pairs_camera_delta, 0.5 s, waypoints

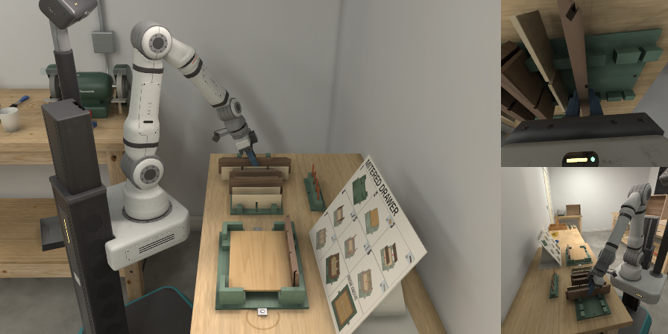R 16 -17 1736, 40 80 45, -2 -48 88, 15. Camera 1717, 1 -88 -48

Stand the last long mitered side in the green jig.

position x=-4 y=-50 z=-67 rotation rx=+0.1 ry=+5.2 rz=+3.1 grip=-14
